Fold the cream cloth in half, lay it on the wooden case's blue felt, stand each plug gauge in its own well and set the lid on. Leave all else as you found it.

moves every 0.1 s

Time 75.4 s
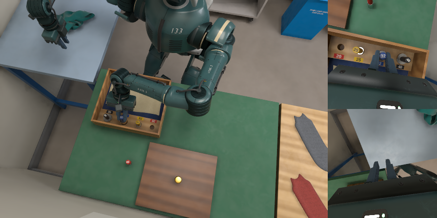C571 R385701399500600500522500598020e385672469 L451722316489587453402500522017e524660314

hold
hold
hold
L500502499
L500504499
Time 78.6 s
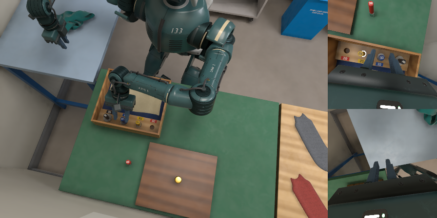C571 R385701399500600500522500598020e385672469 L451713312489588453402500522040e528656313

L506482460500502499500
L507492451500502499500
L507498447500503500500e516503494
L508500449500503500500
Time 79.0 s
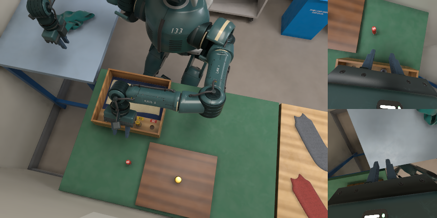C571 R385701399500600500522500598020e385672469 L454708296489588453403500524040e535656311

L508501452499503500500
L506505457
L505511464499502500500
L504516473
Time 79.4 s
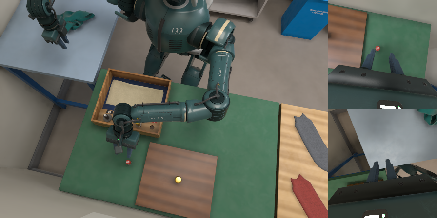C571 R385701399500600500522500598020e385671469 L456709276487588454404500528040e538660309

L503518483500501501500
L501518492
L500514497
L500510499
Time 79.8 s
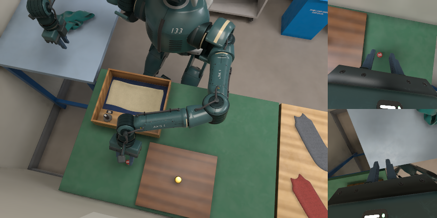C571 R385701399500600500522500598020e385672469 L457717270486588454404500530040e539664308

hold
hold
hold
L501508500
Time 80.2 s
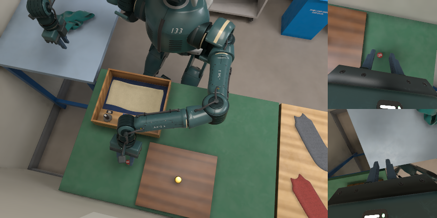C571 R385701399500600500522500598020e385671469 L457718270485588454404500530040e539665308

L503516499
L503522499
L501522499e500507499
L500518500
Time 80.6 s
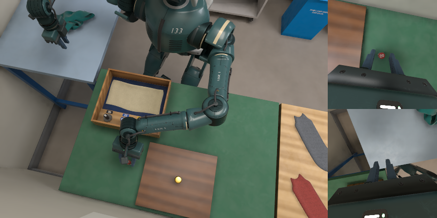C571 R385701399500600500522500598020e385671469 L458725270485588454404500529040e539668307

L500512500
L500506500
L500502500
hold
L500500500500500500460
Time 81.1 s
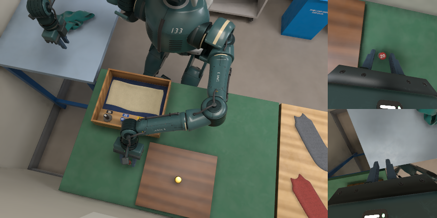C571 R385701399500600500522500598020e385671469 L458729270485588454404500529040e539670307

hold
hold
hold
hold
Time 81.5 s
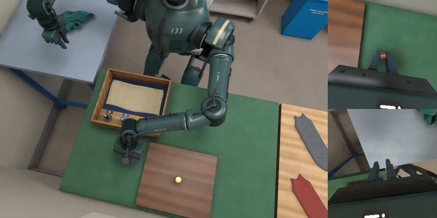C571 R385701399500600500522500598020e385671469 L458729269485588454404500529018e539670307

hold
hold
hold
L500492500
L501482500
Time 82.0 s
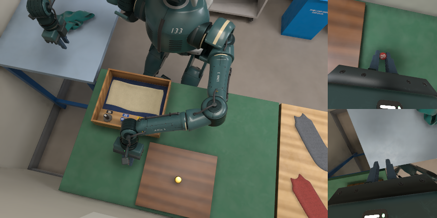C571 R385701399500600500522500598020e385671469 L458727269485588454404500529017e539669307

L501469500
L501460502
L504455507
L509458515500499499500e510476504
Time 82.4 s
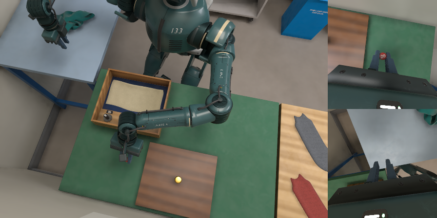C571 R385701399500600500522500598020e385671469 L459713271485588454404499530017e541663308

L517469526500498499500e517479503
L522481536500497500500e523484502
L526493542500497500500
L528499545500497500500
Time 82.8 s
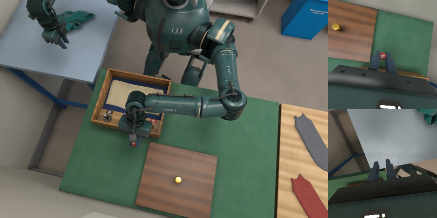C571 R385701399500600500522500598020e385672469 L468704284487587453404500526017e549655309

L529502546501497500500
L528503544501497500500
L524510539501497499500e512497501
L519518531e507500500
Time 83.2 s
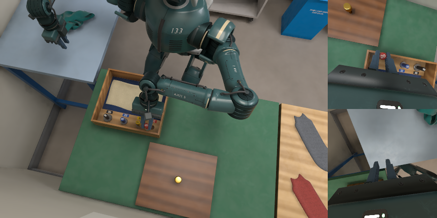C571 R385701399500600500522500598020e385672469 L480706304489587452403500522017e557654309

L513526521e503506498
L507530512500499500500
L503528506
L501524503
